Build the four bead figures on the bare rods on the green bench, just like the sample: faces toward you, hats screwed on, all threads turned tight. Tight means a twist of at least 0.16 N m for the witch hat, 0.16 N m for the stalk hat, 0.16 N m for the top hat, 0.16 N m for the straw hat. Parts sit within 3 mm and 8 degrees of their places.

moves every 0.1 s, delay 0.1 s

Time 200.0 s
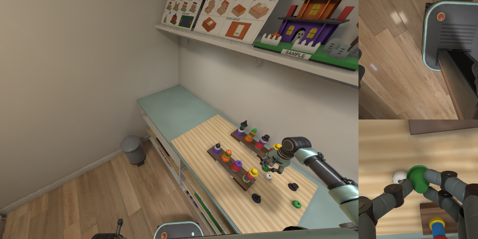C544 R625670328500600500446500584011t500486644i512515646m488513646e621599254 L435701249499600501600501505126t500575645i512426647m488426647e435609180

B476491483
Rt500506498 B491497493
Rm500497499
hold
Rt500505498i500494498
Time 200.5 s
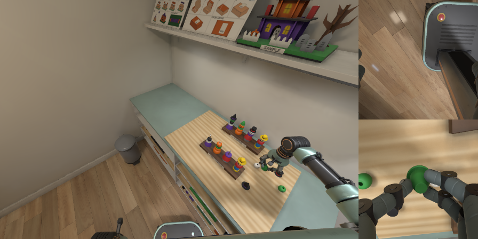C544 R625670327500600500446500584011t500486645i512515646m488513646e623600249 L435702249500600500600500505126t500575645i512426647m488426647e437609177

hold
hold
hold
hold
hold
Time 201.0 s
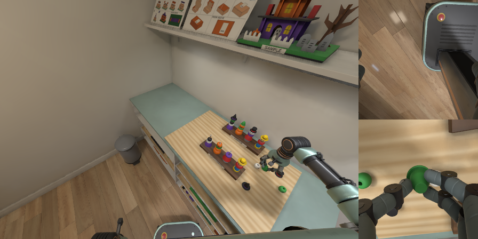C544 R625670327500600500446500584011t500485645i512515646m488513646e623599249 L435702248500600500600500505126t500575645i512426647m488426647e437609177

hold
R492487504500496500500
R483476509500490500500
R471476518500476500500
R459481526500463500500
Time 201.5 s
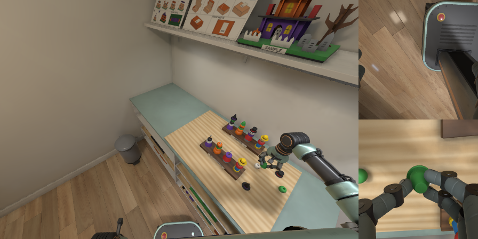C544 R620664330500600500437500578011t500485645i512515646m488513646e623599250 L435702248500600500600500505126t500575645i512426647m488426647e437609177

R453485530500457500500
R452489531500456500500
R452491530500456500500
R451491530500456500500
R452491529501456499500
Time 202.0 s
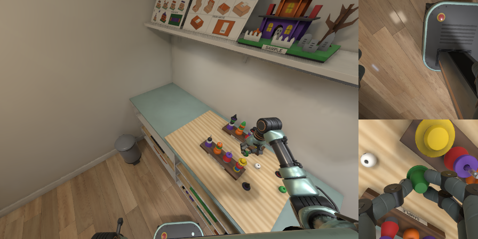C544 R596658346499600500400500509011t500485645i512515646m488513646e602616266 L436702248500600500600500505126t500575645i512426647m488426647e438609176

R453492529501456499500
R453493530500455500500
R454494529500457500500
R463501523500467500500
R473506516501478500500
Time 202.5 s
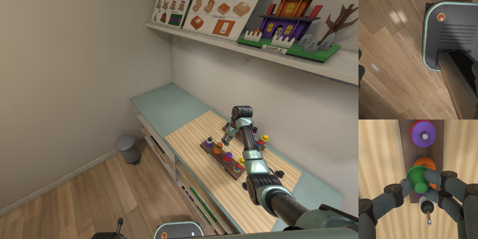C544 R571655362500600500424500435011t500485645i512515646m488513646e575619284 L436702248500600500600500505126t500575645i512426647m488426647e438609176

R486505507501488500500
hold
hold
hold
hold
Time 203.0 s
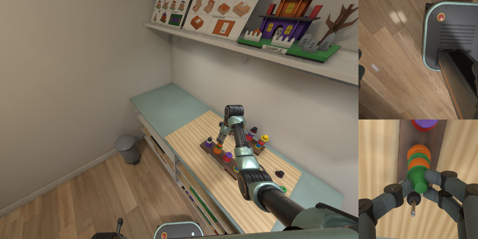C544 R566657365500600500434500424011t500485645i512515646m488513646e567618288 L436702248500600500600500505126t500575645i512426647m488426647e438609176

hold
R500503500
R499506500
R499507499
R500506499
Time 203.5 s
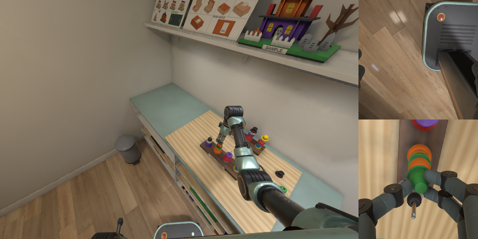C544 R566659365500600500434500425011t500485645i512515646m488513646e567619288 L436702248500600500600500505126t500575645i512426647m488426647e438609176

R500506499
R499506500
R499507500t500506498i500492497
Rt500507498i500492498m500497499
Rt500508498
Rt500509497i500491497m500496499
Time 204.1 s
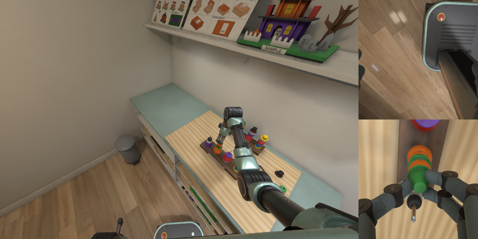C544 R566660366500600501434501425010t500486644i512515646m488512646e567619288 L436702249500600500600500505126t500575645i512426647m488426647e438609177

Rt500506498i500493498m500497499
Rt500502499i500497499m500499499
Rt500499500i500501500m500501500
Rt500498500i500502500m500502500
Rt500497500i500503500m500504500
Rt500496500i500503500m500505500
Rt500488500i500510500m500514501
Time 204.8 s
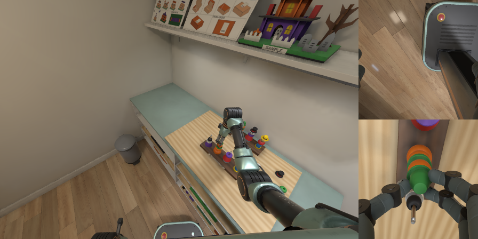C544 R566661365500600500434500425017t500483645i512520646m488514646e567619287 L436702248500600500600500505126t500575645i512426647m488426647e438609176

Rt500488500i500511500m500515501
Rt500492500i500507500m500511501
Ri500501500m500504500
hold
hold
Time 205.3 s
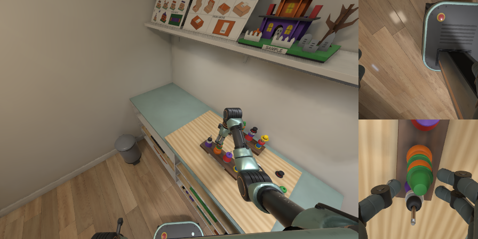C544 R566662365500600500434500425041t500471645i512529646m488528646e567619287 L436702248500600500600500505126t500575645i512426647m488426647e438609176

R501499498
hold
R501499498
R501498498
hold
hold
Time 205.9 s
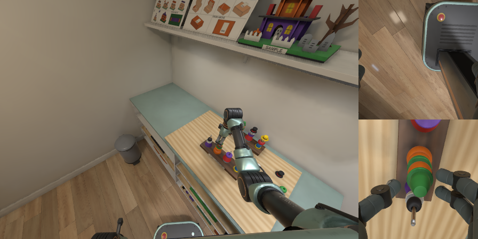C544 R566661365500600500434500425041t500470645i512528646m488528646e567619287 L436702248500600500600500505126t500575645i512426647m488426647e438609176

hold
Rt500507500i500492500m500492500
Rt500511500i500489500m500489500
Rt500511500i500489500m500489500
Rt500502500i500499500m500499500
Rt500505499i500495499m500495499
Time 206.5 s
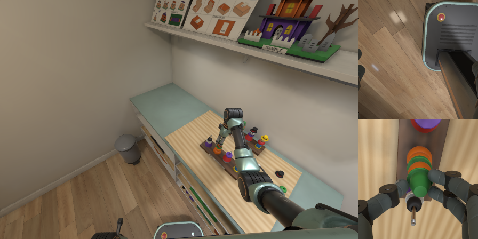C544 R566661365500600500434500425022t500480645i512519646m488519646e567619287 L436702248500600500600500505126t500575645i512426647m488426647e438609176

Rt500512495i500490496m500490496
Rt500521491i500482494m500483494
Rt500514494i500487495m500489496
Rt500513495i500487496
hold
Rt500514494m500491497
Ri500486495
Rt500515494
R500500499500513500500t500516493m500490496
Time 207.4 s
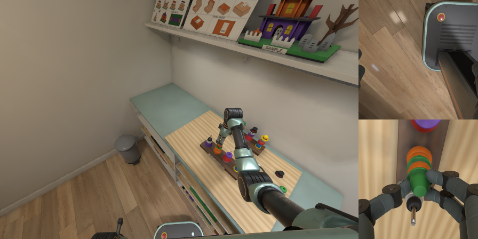C544 R566661365500600500434500425014t500484644i512517646m488514645e567619287 L436702248500600500600500505126t500575645i512426647m488426647e438609176

R500501499500535500500i500485494
R500501499500550500500t500517492i500484494m500488496
R500501499500555500500t500520491i500482493m500487496
R500501499500557500500
R500502499500558500500i500483493m500488495
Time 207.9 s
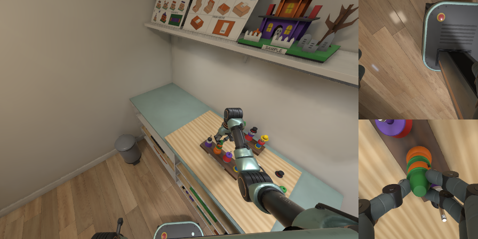C544 R566661365500600500401500490013t500484644i512516646m488513645e567619287 L436702248500600500600500505126t500575645i512426647m488426647e438609177

R500502499500558500500t500519491
R500502498500557500500
R499502498500557500500t500518492i500484494m500490496
R499502499500557500500
R499501499500557500500
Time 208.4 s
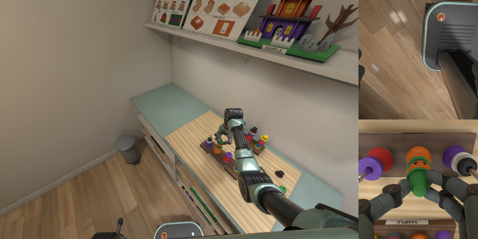C544 R567661364500600500442500582013t500484644i512516646m488513645e568619287 L436702248500600500600500505126t500575645i512426647m488426647e438609177

R498501499500558500500
R498502499500558500500
R498502499500556500500
R498502500500556500500
R498502500500557500500
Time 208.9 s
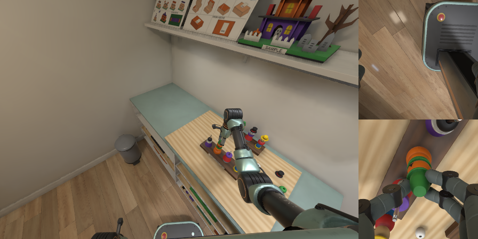C544 R566661364501600500543500590013t500484644i512516646m488513645e567620287 L436702248500600500600500505126t500575645i512426647m488426647e438609177

R498502500500557500500
R498502501501557501500
R498502501501558501500
R499502501500556500500
R499502501500556500500
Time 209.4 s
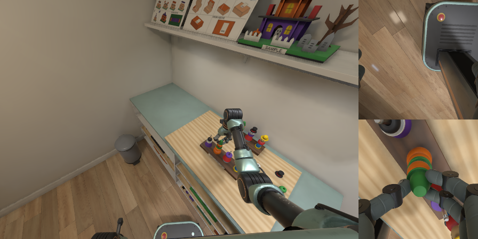C544 R565662364500600500600500507013t500484644i512516646m488513645e567620287 L436702248500600500600500505126t500575645i512426647m488426647e438609177

R499502502500557500500
R499502502500557500500
R500502501500558500500
R500502501500558501500
R500502501500549501500
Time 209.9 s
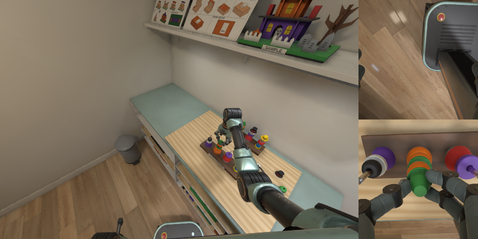C544 R565662365500600500555500416013t500485644i512516646m488514645e567619287 L436702248500600500600500505126t500575645i512426647m488426647e438609177

R500502500500526500500
hold
R500502500500501500500
hold
R500501500t500511496i500490496m500493498
R500501500500498500500t500502500i500498500m500499500
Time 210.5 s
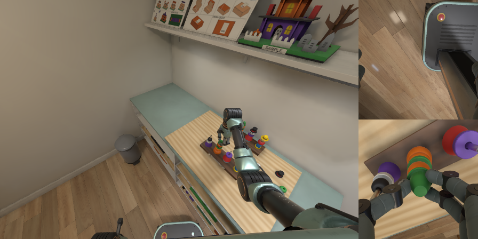C544 R566662365500600500524500403013t500485644i512516646m488514645e567619288 L436702248500600500600500505126t500575645i512426647m488426647e438609177

R501500499501497500500t500499500i500501500m500501500
R501500499501497500500t500498500i500502500m500502500
R501500499500489500500t500497500i500503500m500503500
R500499499500468500500
R500499499500451500500
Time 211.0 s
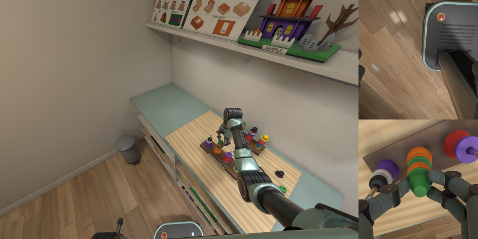C544 R566661364500600500538500408020t500481645i512520646m488517646e567619287 L436702248500600500600500505126t500575645i512426647m488426647e438609176

R499499499500445500500
R499499499500443500500
R499499499500443500500m500500499
R500499498500443500500
R500499498500443500500
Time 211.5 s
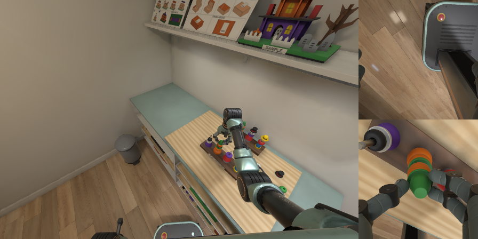C544 R565661364500600500599500486022t500480645i512521647m488518645e567619287 L436702248500600500600500505126t500575645i512426647m488426647e438609176

R500499498500444500500
R500499499500442500500
R500499499500443501500
R500499499500443501500
R501499498500444500500
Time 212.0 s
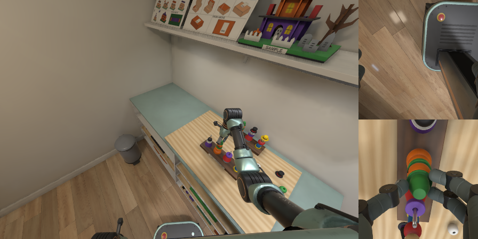C544 R565662364500600500561500579022t500480645i512521647m488518645e567619286 L436702248500600500600500505126t500575645i512426647m488426647e438609176

R501499498500444500500
R501499499500443500500t500501499
R501499499500443500500
R501499499501443500500
R501499500501443500500
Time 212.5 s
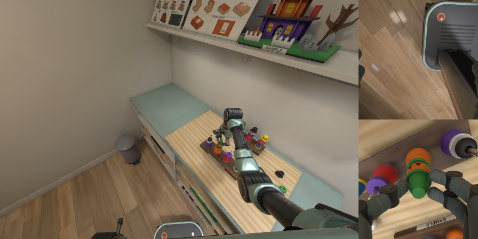C544 R566662364500600500472500596022t500480644i512521647m488518645e567620286 L436702248500600500600500505126t500575645i512426647m488426647e438609176

R500499500500444500500
R500499500500443500500
R500499500500443500500
R500499500500443500500
R499499499500442500500t500501500
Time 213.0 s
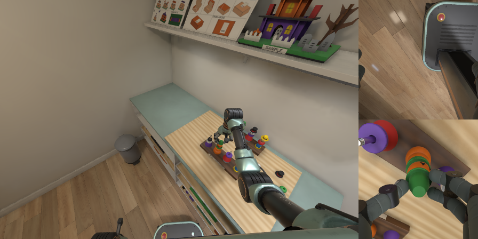C544 R566662364500600500403500523022t500480644i512521647m488518645e568619286 L436702248500600500600500505126t500575645i512426647m488426647e438609176

R499499499500443500500
R499499499500443500500
R500499499500444500500
R500499499500444500500
R499499499500448500500
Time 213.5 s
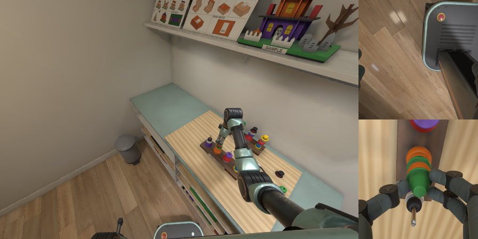C544 R566662364500600500442500419021t500481644i512521647m488518645e567619287 L436702248500600500600500505126t500575645i512426647m488426647e438609176

R499499499501467500500
Rt500498501m500501501
R500499499500498500500m500502501
Rt500498501m500502501
Rt500498501i500501500m500502501
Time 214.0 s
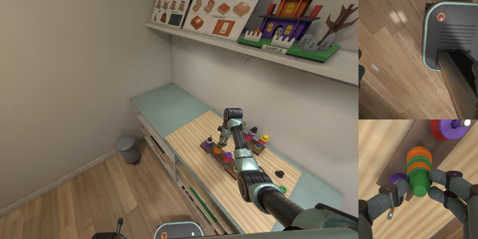C544 R566661365500600500478500402023t500480645i512521647m488519646e567619287 L436702248500600500600500505126t500575645i512426647m488426647e438609176

Rt500503501i500496500m500498501
Rt500504500i500495500m500497501
Rt500505500i500495500m500496500
Rt500504500i500500499m500495500
Rt500508497i500493497m500495498
Rt500516493i500487495m500490496
R501499499500504500500t500514494i500488496
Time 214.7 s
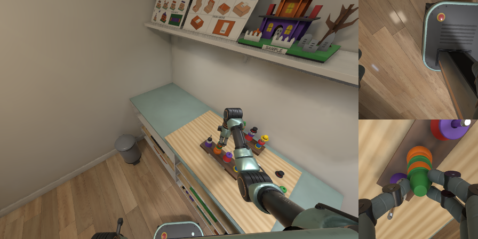C544 R566661365500600500478500403017t500483646i512519646m488517647e567619287 L436702248500600500600500505126t500575645i512426647m488426647e438609176

R501499498500524500500t500512495m500492497
R501499498500545500500i500489497
R501499498500554500500m500493498
R500499498500556500500
R500499497500557500500
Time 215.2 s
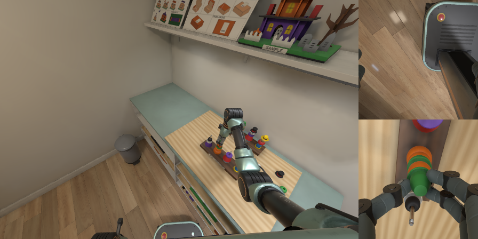C544 R566661365500600500437500422015t500484645i512517646m488515646e568619287 L436702248500600500600500505126t500575645i512426647m488426647e438609176

R500499497500558500500t500514494i500488496m500492497
R499500498500557500500t500516493i500487496m500491497
R499500498500557500500
R498499498500556500500m500492497
R498500498500557500500t500515493
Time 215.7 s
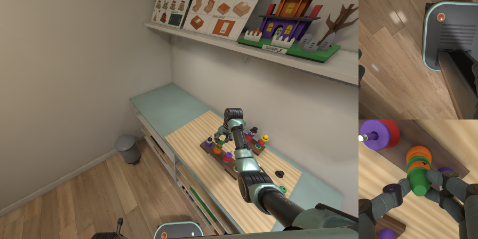C544 R566661364500600500404500527014t500484645i512517646m488514646e568619286 L436702248500600500600500505126t500575645i512426647m488426647e438609176

R498500498500557500500
R497500499500557500500t500514494i500489496m500493498
R497500499500557500500
R497500500500556500500
R497500500500557500500
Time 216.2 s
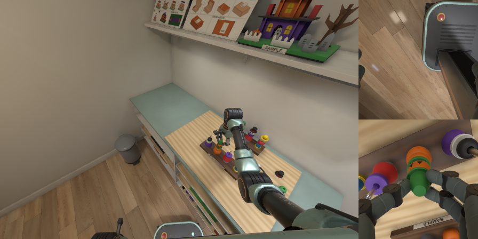C544 R566662364501600500477500597014t500484645i512517646m488514646e567620286 L436702248500600500600500505126t500575645i512426647m488426647e438609177

R497500500501558500500
R497500501501557500500
R498500501501558501500
R498500502500557501500
R498500502500557500500
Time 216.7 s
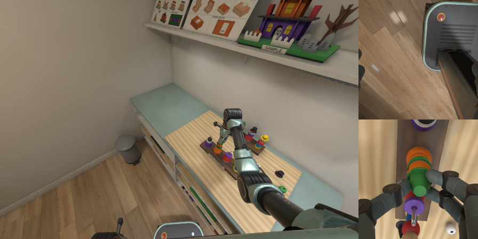C544 R566662364500600500574500567014t500484645i512517646m488514646e567620287 L436702248500600500600500505126t500575645i512426647m488426647e438609177

R499500502501557500500
R499500502501557500500
R500500502500557500500
R500500502500557500500
R500500502501556500500
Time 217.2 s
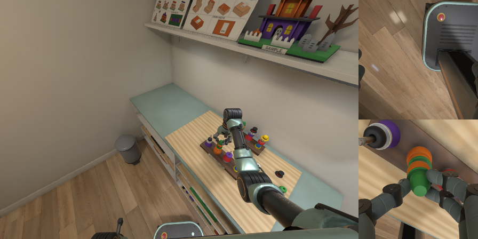C544 R565662364500600499594500467014t500484645i512517646m488514646e567619287 L436702248500600500600500505126t500575645i512426647m488426647e438609177

R501500501501558500500
R501500501501557500500
R501500501500541500500
R501500500500518500500
hold
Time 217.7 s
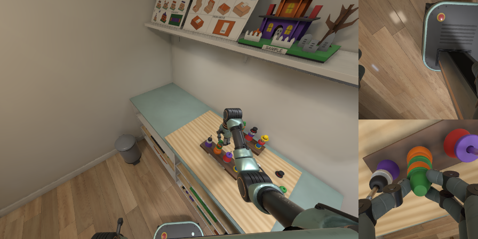C544 R566662365500600500527500404014t500484645i512517646m488514646e567619287 L436702248500600500600500505126t500575645i512426647m488426647e438609176

hold
R501499500500499500500t500513495m500493498
R501499500500498500500t500506498i500495499m500497499
R501499499501497500500t500499500i500501500m500501500
R501499499501493500500t500498500i500502500m500502500
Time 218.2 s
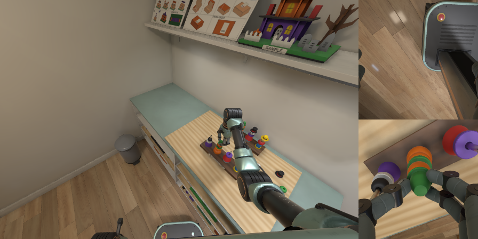C544 R566662365500600499525500403015t500484645i512517647m488515646e567619287 L436702248500600500600500505126t500575645i512426647m488426647e438609176

R500500499500475500500t500497500i500503500m500503500
R500500499500455500500t500496500i500504500m500504500
R499499499500446500500i500503500
R499499499500442500500i500501500
R499499499500444500500m500502500
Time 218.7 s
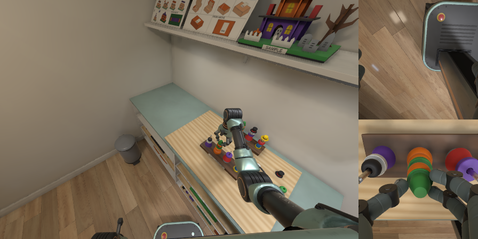C544 R565662364500600500574500433024t500479645i512522647m488519646e567619287 L436702248500600500600500505126t500575645i512426647m488426647e438609176

R500499498500444500500
R500498498500444500500
R500499498500443500500t500499500
R500499498500443500500
R500499498500444501500m500501500
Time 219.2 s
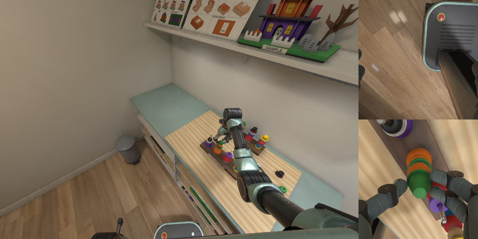C544 R565662364500600500595500531026t500478645i512522647m488521646e567619287 L436702248500600500600500505126t500575645i512426647m488426647e438609176

R500499499500443501500
R501499499500443500500
R501499499500444500500
R500498499500443500500
R501498499501444500500
